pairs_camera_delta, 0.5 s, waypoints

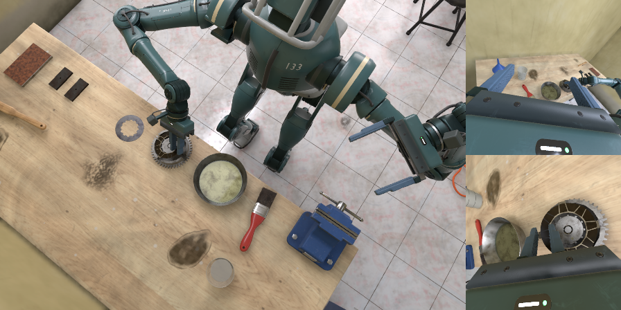R -187 -21 1101, -11 80 58, -77 -44 47, 22. L 279 18 683, -89 41 18, -37 -91 19, 110. Camera 1130, 0 -27 -96

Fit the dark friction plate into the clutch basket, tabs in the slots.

R: position x=+3 y=+6 z=+12 rotation rx=-0.1 ry=+0.1 rz=+0.4 grip=-22 | L: position x=+0 y=+0 z=+0
